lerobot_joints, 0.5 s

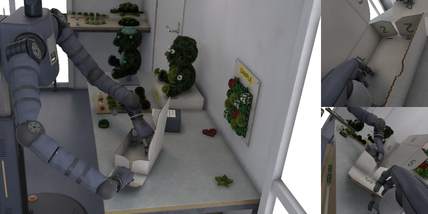R joints 23 57 -46 57 145 -72 -116, 454 -365 23, 14 48 -87, 24 83 50, 0, tips 18 38 106, 20 54 103, 7 44 64, -9 41 58, -21 40 52. L joints 35 6 -58 78 29 -56 5, 513 -93 16, 0 0 -100, -65 76 -1, 49, tips 15 -2 124, 14 -89 125, 6 -44 72, -10 -40 65, -21 -40 58. Torso joints 772. Base. Camera 544 -1702 1038, 2 89 -45, 100 1 7
{"right_j1.pos": 23.3, "right_j2.pos": 56.7, "right_j3.pos": -45.8, "right_j4.pos": 56.9, "right_j5.pos": 144.9, "right_j6.pos": -72.3, "right_j7.pos": -116.2, "right_grip.pos": 0, "right_thumb_x.pos": 17.9, "right_thumb_y.pos": 38.4, "right_thumb_z.pos": 106.1, "right_index_x.pos": 19.5, "right_index_y.pos": 54.4, "right_index_z.pos": 102.7, "right_middle_x.pos": 6.6, "right_middle_y.pos": 43.6, "right_middle_z.pos": 64.2, "right_ring_x.pos": -9.5, "right_ring_y.pos": 40.8, "right_ring_z.pos": 57.5, "right_little_x.pos": -21.3, "right_little_y.pos": 40.3, "right_little_z.pos": 52.2, "left_j1.pos": 35.0, "left_j2.pos": 5.6, "left_j3.pos": -58.1, "left_j4.pos": 78.0, "left_j5.pos": 29.2, "left_j6.pos": -56.4, "left_j7.pos": 4.8, "left_grip.pos": 51, "left_thumb_x.pos": 14.6, "left_thumb_y.pos": -2.4, "left_thumb_z.pos": 123.9, "left_index_x.pos": 14.3, "left_index_y.pos": -89.0, "left_index_z.pos": 125.0, "left_middle_x.pos": 6.3, "left_middle_y.pos": -43.8, "left_middle_z.pos": 72.3, "left_ring_x.pos": -9.7, "left_ring_y.pos": -40.1, "left_ring_z.pos": 64.8, "left_little_x.pos": -21.3, "left_little_y.pos": -39.5, "left_little_z.pos": 58.3, "t1.pos": 771.5, "forward.pos": 0.0, "left.pos": 0.0, "turn_left.pos": 0.0}

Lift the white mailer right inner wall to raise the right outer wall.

{"right_j1.pos": 23.8, "right_j2.pos": 56.6, "right_j3.pos": -45.7, "right_j4.pos": 56.0, "right_j5.pos": 144.6, "right_j6.pos": -72.9, "right_j7.pos": -115.9, "right_grip.pos": 0, "right_thumb_x.pos": 20.9, "right_thumb_y.pos": 60.0, "right_thumb_z.pos": 88.2, "right_index_x.pos": 21.9, "right_index_y.pos": 41.5, "right_index_z.pos": 98.3, "right_middle_x.pos": 6.6, "right_middle_y.pos": 44.6, "right_middle_z.pos": 63.0, "right_ring_x.pos": -10.3, "right_ring_y.pos": 43.5, "right_ring_z.pos": 55.3, "right_little_x.pos": -21.2, "right_little_y.pos": 40.8, "right_little_z.pos": 51.6, "left_j1.pos": 34.4, "left_j2.pos": 5.3, "left_j3.pos": -58.6, "left_j4.pos": 75.3, "left_j5.pos": 29.2, "left_j6.pos": -55.1, "left_j7.pos": 4.0, "left_grip.pos": 49, "left_thumb_x.pos": 14.6, "left_thumb_y.pos": -4.4, "left_thumb_z.pos": 124.3, "left_index_x.pos": 15.1, "left_index_y.pos": -88.9, "left_index_z.pos": 126.0, "left_middle_x.pos": 6.4, "left_middle_y.pos": -43.8, "left_middle_z.pos": 72.5, "left_ring_x.pos": -9.8, "left_ring_y.pos": -40.0, "left_ring_z.pos": 64.0, "left_little_x.pos": -20.6, "left_little_y.pos": -39.6, "left_little_z.pos": 57.6, "t1.pos": 770.4, "forward.pos": 0.0, "left.pos": 0.0, "turn_left.pos": 0.0}
